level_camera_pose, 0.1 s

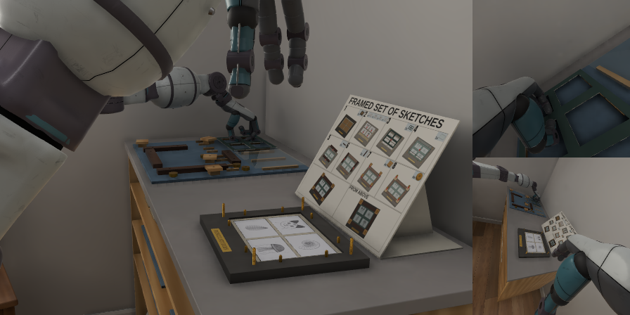R 31 47 566, 0 100 0, 38 0 93, 119, tips 21 -14 152, 30 130 154, 6 130 155. L 30 414 1919, 0 100 0, -96 0 -29, 5, tips 24 -38 133, 27 -73 136, 8 -54 92. Base. Camera 427, 0 24 97, 100 0 0
R508512392500600500538500593119t500500500i500500500m500500500 L507603730500600500404500471005t500500500i500500500m500500500 B500500500

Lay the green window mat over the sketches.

L507604730500600500404500471003t501498499i501503498m500500498
